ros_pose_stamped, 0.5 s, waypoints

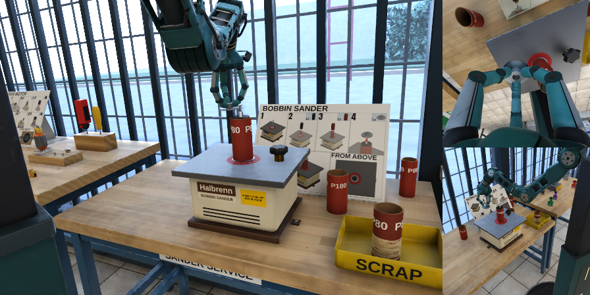R 529 298 1036, 1 1 -100, -49 -87 -1, 20, tips 0 -18 152, 16 9 151, -16 9 151. Base. Camera -119 -387 1168, 64 72 -27, 73 -68 -8
pose: {position: {x: 0.5286, y: 0.2980, z: 1.0362}, orientation: {x: -0.967, y: 0.255, z: -0.003, w: 0.004}}
gripper: {position: 0.0201}
thumb: {thumb_x: 0.0000, thumb_y: -0.0185, thumb_z: 0.1515}
index: {index_x: 0.0156, index_y: 0.0090, index_z: 0.1513}
middle: {middle_x: -0.0160, middle_y: 0.0093, middle_z: 0.1514}
base: {forward: 0.0000, left: 0.0000, turn_left: 0.000}

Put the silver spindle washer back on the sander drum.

pose: {position: {x: 0.4937, y: 0.2296, z: 1.0850}, orientation: {x: -0.962, y: 0.274, z: 0.000, w: -0.002}}
gripper: {position: 0.0051}
thumb: {thumb_x: 0.0000, thumb_y: -0.0118, thumb_z: 0.1485}
index: {index_x: 0.0069, index_y: 0.0042, index_z: 0.1466}
middle: {middle_x: -0.0072, middle_y: 0.0034, middle_z: 0.1466}
